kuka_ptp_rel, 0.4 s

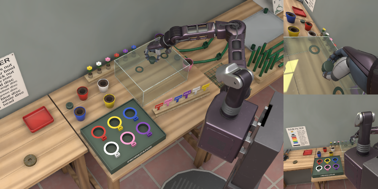R joints 115 72 -125 103 -97 42 -149, 516 -306 151, -1 12 -99, 99 12 0, 30, tips 13 16 104, 20 58 105, 5 59 105, -8 34 54, -18 33 48. Torso joints 612. Base. Camera -11 826 1511, 27 -54 -80, -87 -49 3

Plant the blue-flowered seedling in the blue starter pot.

PTP_REL {A1 2.35, A2 2.46, A3 0.67, A4 5.28, A5 -3.57, A6 3.85, A7 5.47}
GRIP(14.6)
SET_thumb({thumb_x 0.7, thumb_y 3.9, thumb_z -0.9})
SET_index({index_x 0.6, index_y -1.0, index_z -0.2})
SET_middle({middle_x 0.0, middle_y -1.7, middle_z -0.3})
SET_ring({ring_x 0.0, ring_y 0.0, ring_z -1.2})
SET_little({little_x 0.5, little_y -0.3, little_z -1.5})
